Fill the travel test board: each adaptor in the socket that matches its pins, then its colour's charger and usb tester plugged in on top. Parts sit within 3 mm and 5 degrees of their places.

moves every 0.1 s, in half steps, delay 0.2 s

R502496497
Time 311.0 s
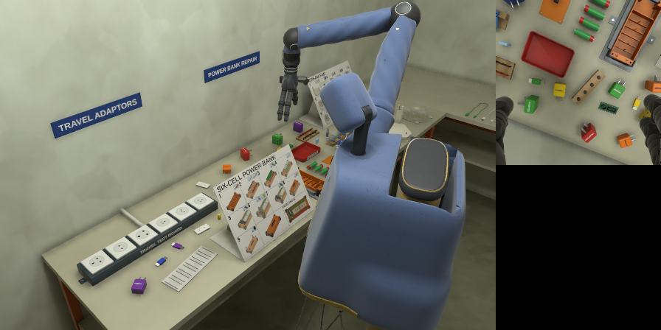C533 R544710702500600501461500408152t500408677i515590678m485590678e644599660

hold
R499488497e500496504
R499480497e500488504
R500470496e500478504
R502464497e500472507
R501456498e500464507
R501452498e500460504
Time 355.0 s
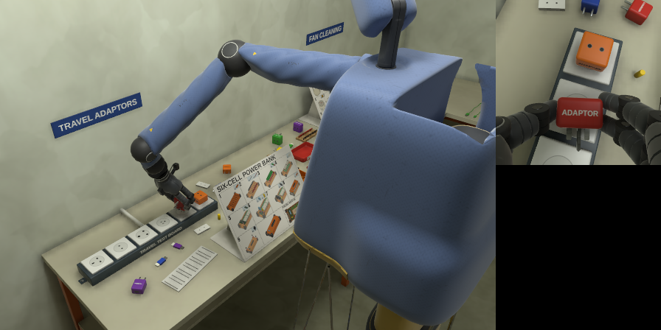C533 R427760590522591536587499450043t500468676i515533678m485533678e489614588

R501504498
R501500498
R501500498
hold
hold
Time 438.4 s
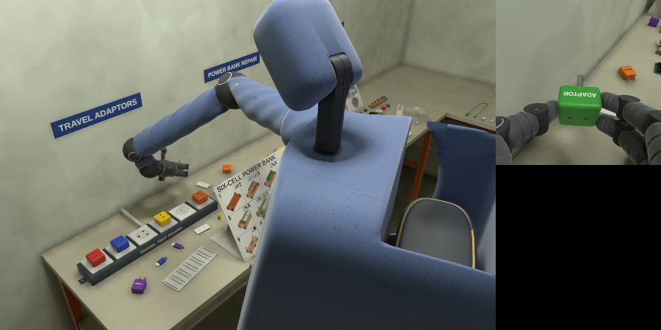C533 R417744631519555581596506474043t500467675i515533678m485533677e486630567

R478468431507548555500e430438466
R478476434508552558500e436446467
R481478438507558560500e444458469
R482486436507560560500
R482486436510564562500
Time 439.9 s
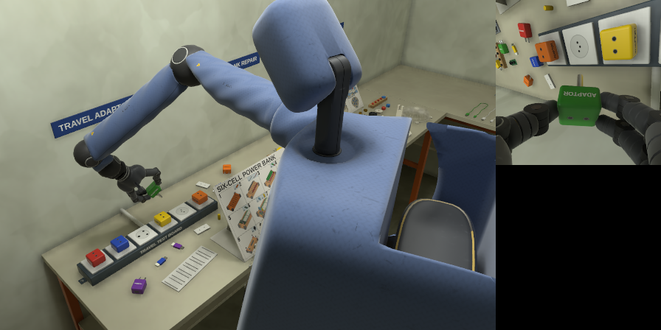C533 R401737580532577555418552476043t500467675i515533678m485533677e456603547

R479514430520580544500e469522475
R478524427521582543500e466524471
R479536430521578540500e460524465
R481546438517570533500e464534467
R487548455512552523500e475544479
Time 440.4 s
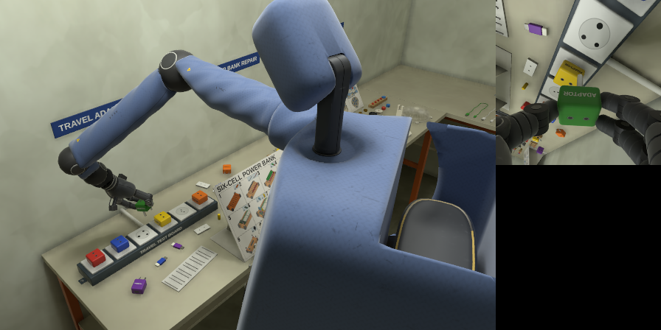C533 R395744561537582543416510553043t500467675i515533678m485533677e448606539

R494544478506528513500e486548487
R500526493503512506500e492530493
R503516495
R501500498501502503500
hold
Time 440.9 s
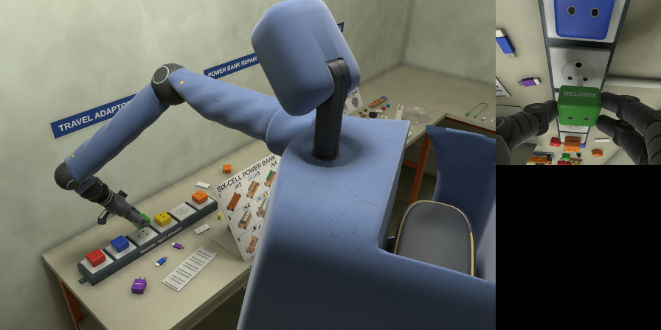C533 R393753557538584539428500569043t500467675i515533678m485533677e445613536

hold
hold
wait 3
R501498494
R501502491
R499504490
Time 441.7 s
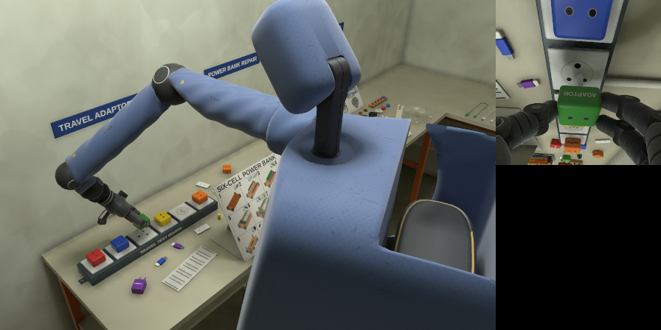C533 R393753556537584539428500569043t500467675i515533678m485533677e445614537

R499504490503500499500
R499504490
R501504491
R501504494
R501506494
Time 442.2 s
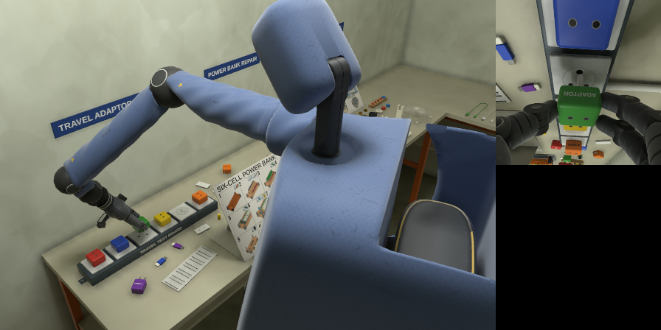C533 R393756555538584540428499569043t500467675i515533678m485533677e443615535

R500506496
R501506498
R501508498
R502508497
R500504496
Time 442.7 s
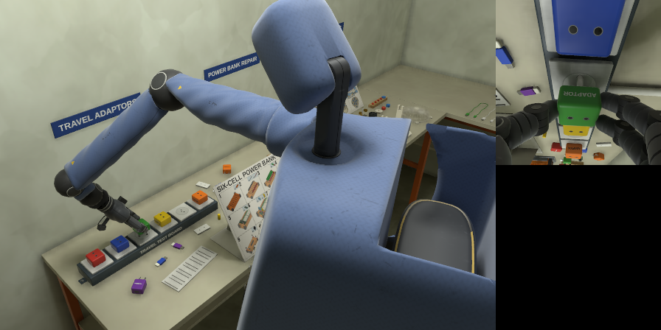C533 R393758554538584540428499569043t500467675i515533678m485533677e443618534

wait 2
R502498497
hold
R502502497
R502508497
R502512497
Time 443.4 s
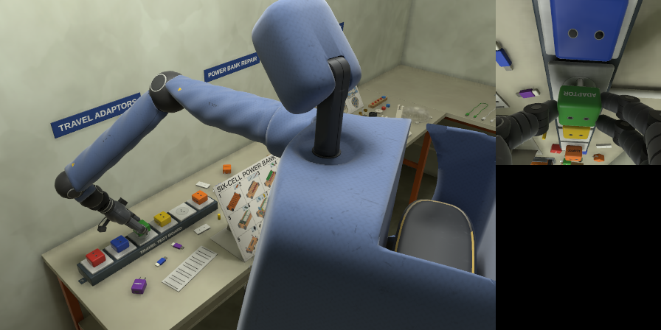C533 R393759554538584540428499569043t500467675i515533678m485533677e443619534

R502514497
R502516497
R502518497
R502518497
R503520495
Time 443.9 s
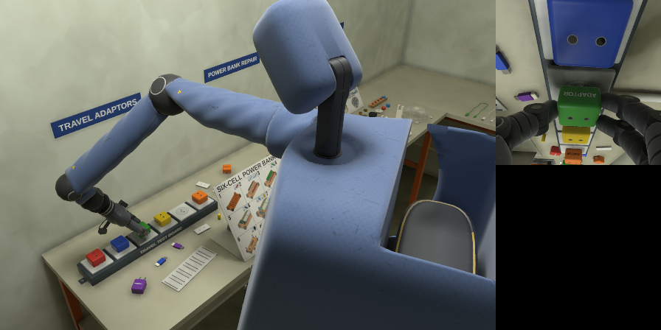C533 R393762554538583540428499569043t500467675i515533678m485533677e442621533

R503522495
R503524495
R502522497
hold
hold
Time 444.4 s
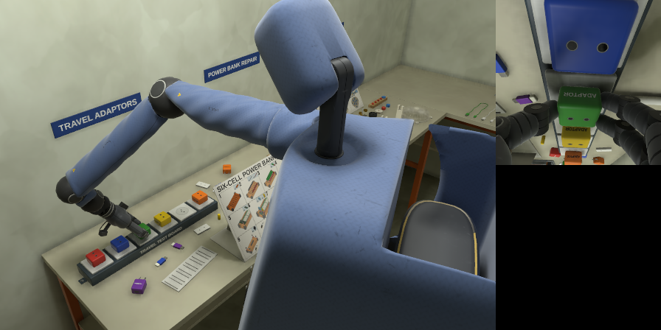C533 R393763554538583541428499569043t500467675i515533678m485533677e442623533

R503508495t500524492i500480495m500480495
R503498495t500504499i500496499m500496499e500500500
R503496495t500499500i500501500m500501500e499494497
Rt500498500i500502500m500502500e498500496
Rt500497500i500503500m500503500
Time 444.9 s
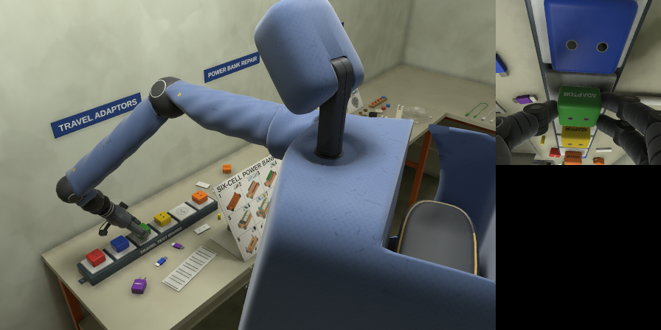C533 R393763554537584540428499569046t500465676i515534678m485534678e442621533

Rt500494500i500506500m500506500
Rt500493500i500507500m500507500
Rt500495501
Rt500497501i500503500m500503500
hold
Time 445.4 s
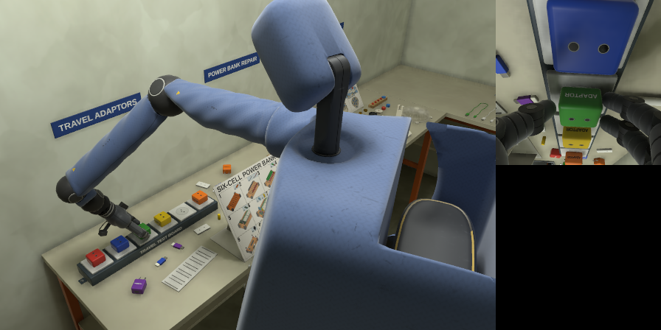C533 R393763554537584540428499569060t500458676i515541678m485541678e442621533

R499498497
hold
R501498498
hold
hold
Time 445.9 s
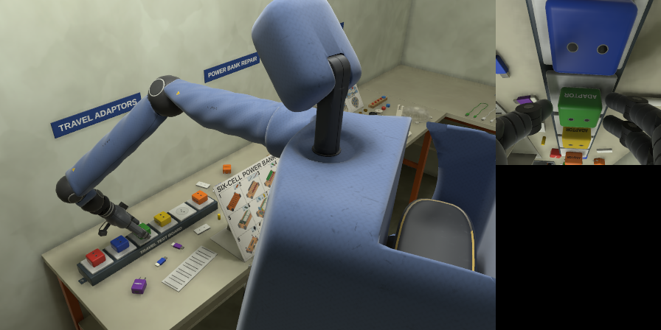C533 R393763554538584540428499569062t500457676i515542678m485542678e442621533

hold
R499480495
R494462490
R491442488
R490430485
R493420489e502456501
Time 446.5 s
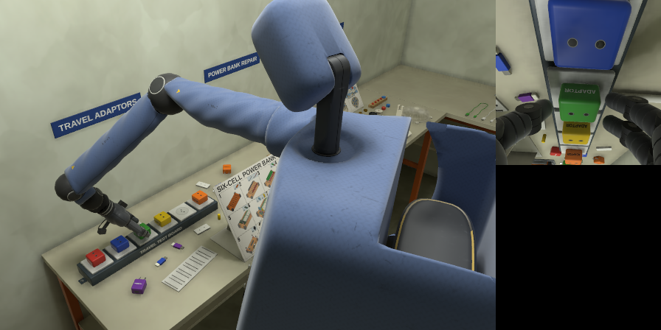C533 R392759553537584540428499569062t500457676i515542678m485542678e442617534

R495416493e497442494
R500430496e492442486
R499444497e492456486
R502468497e495484493
Re496500495
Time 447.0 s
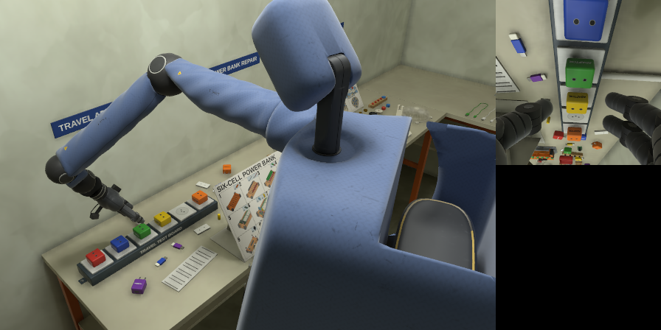C533 R391739552537584540428499569062t500457676i515542678m485542678e443601533

hold
hold
hold
R500496496 B500497500
B500492500
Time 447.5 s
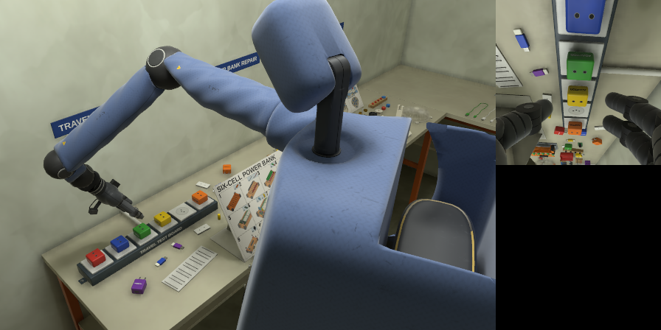C533 R391738552537584540428499569062t500457676i515542678m485542678e443600533

B499486501
B499479501
B498473501
B498468500
B498464500
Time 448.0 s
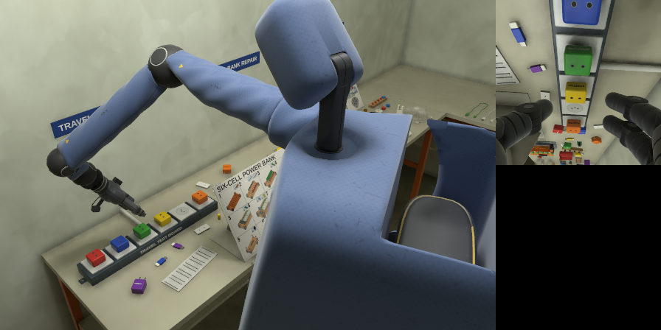C533 R394738559537584540428499569062t500457676i515542678m485542678e447600541

B498459501
B497455501
B497451501
B497449500
B497448500
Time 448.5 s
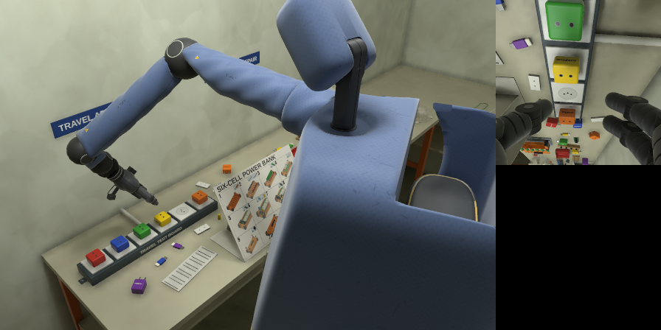C533 R403738576537584540428499569062t500457676i515542678m485542678e457600560

B497447501
B497446501
B497446501
B497447501
B497449501
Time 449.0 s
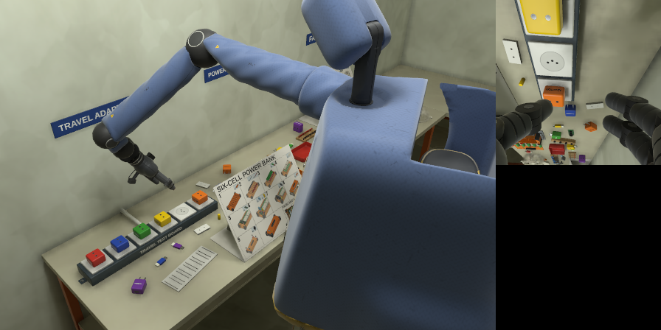C533 R416738603537584540427499569062t500457676i515542678m485542678e469600584

B497452500
B498455500
B498458501
B498464501
B498468500
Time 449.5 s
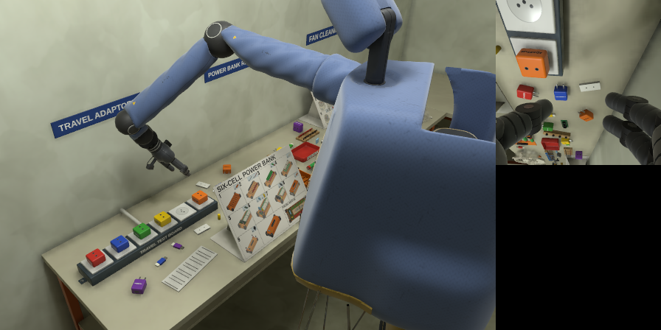C533 R426737623537584540427499569062t500457676i515542678m485542678e480600606

B499474500
B499479501
B499485500
B499491500
hold
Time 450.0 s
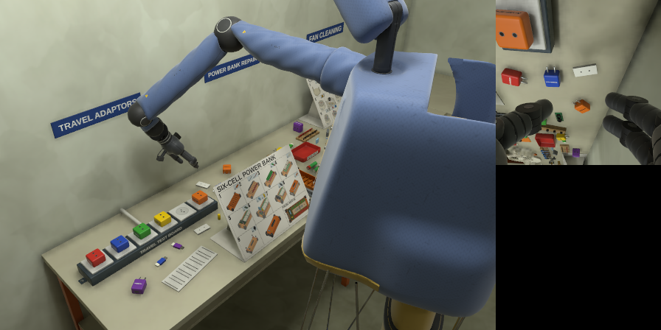C533 R432738635537584540427499568062t500457676i515542678m485542678e485600618

hold
hold
hold
hold
R519498516t500498500i500502500m500502500
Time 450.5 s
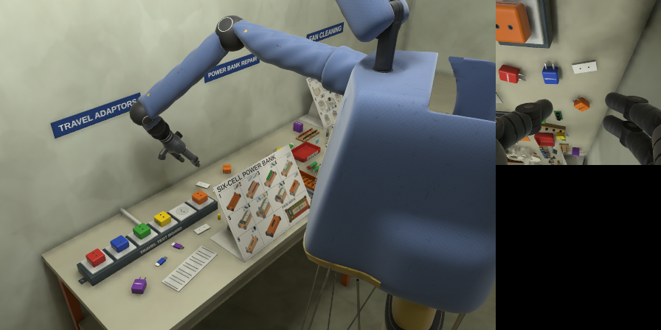C533 R433737636537584540427499568062t500457676i515542678m485542678e486600618

R535498532
R555498553503500499500
R570498571504500498500e540496539
R582498585505500496500
R588500591505500496500
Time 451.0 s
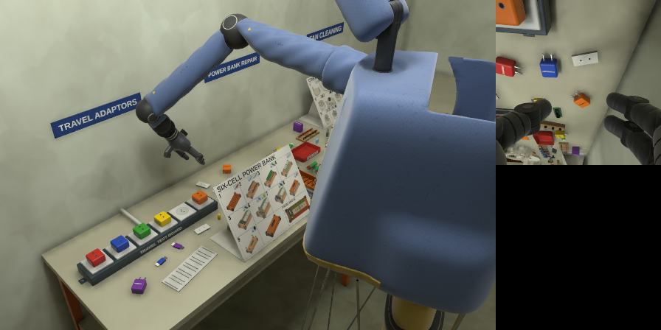C533 R441738645537583541427499568066t500456676i515543678m485543677e493599626

R593502594506500494500
R592500593506500494500e554502543
R590500592506498494500e551502539
R590498592506498494500e552504538
R593500594507500492500e555510537
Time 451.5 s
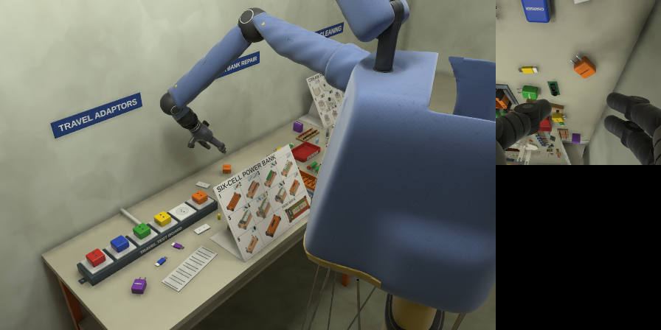C533 R466739673541579545427499568066t500455676i515544678m485544677e509597640

R592500593509500493500e557520538
R591500595509500493500e560528540
R593502594509498493500e565532540
R593500594509498493500e564534537
R592500593509500493500e564532533
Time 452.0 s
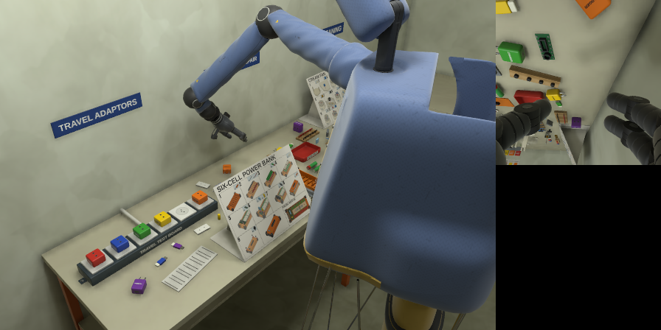C533 R487740697545574549427500568066t500455676i515544678m485544677e526600651

R590498592509500493500e562532529
R590500592509498493500e557534526
R590500592509498493500e558536524
R592500593509498493500e567552528
R590502592509498493500e579564528
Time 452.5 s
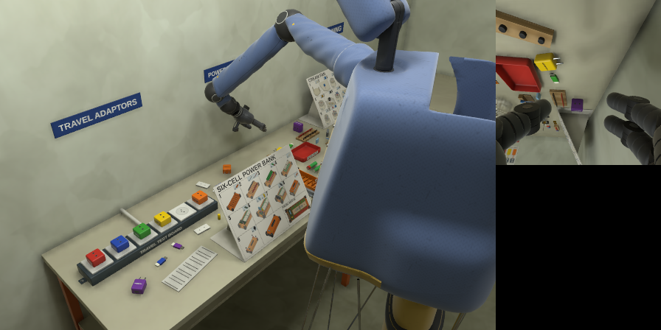C533 R513741726550567555426500567066t500455676i515544678m485544677e544606660

R592502593509498493500e578562525
R593502594509498493500e567552516
R592504593507498495500
R590508592507498495500e558558508
R587512593507498495500e563570507
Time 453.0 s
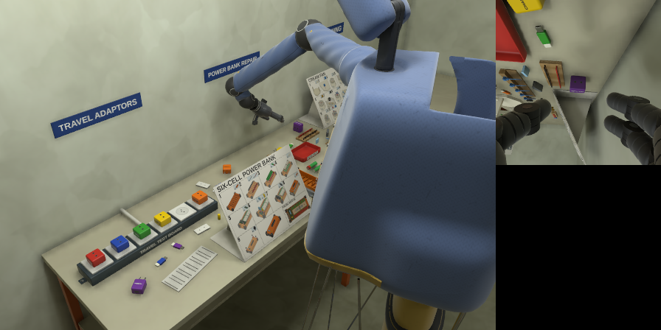C533 R535742749553561558426500567066t500455676i515544678m485544677e564618666

R588522591507498495500e543568502
R582530585506498497500
R570538574505498499500
R560544560505498499500
R533544535
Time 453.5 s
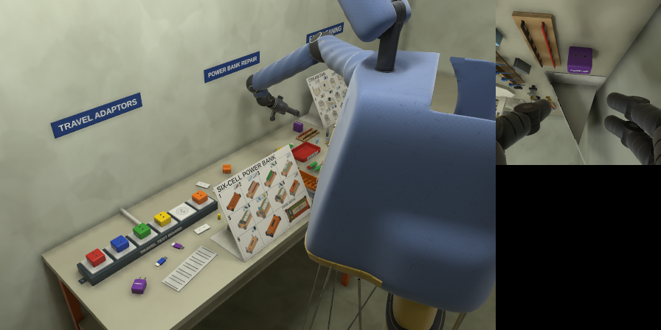C533 R559750776556556561426501568066t500455676i515544678m485544677e574632666

R512542512e479558488
R501528498e487546490
R503514495
R500504496
hold
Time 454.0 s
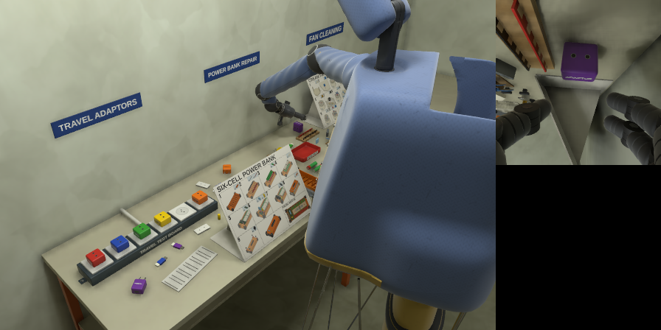C533 R564759782556554562426500567066t500455676i515544678m485544677e572640665

hold
hold
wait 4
R503494495
R505492496
hold
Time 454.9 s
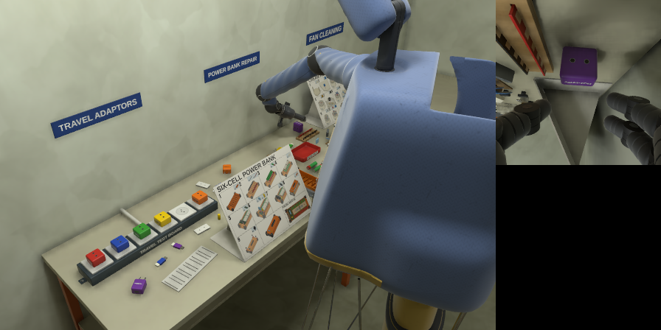C533 R564760782556555563425500567066t500455676i515544678m485544677e572641665

hold
R500496496
Rt500503500i500497500m500497500
R500500496t500506499i500496500m500496500
R501504494t500502500i500498500m500498500
R501506494t500507499i500494500m500495500
R500506496500502500500t500499500i500499500m500499500
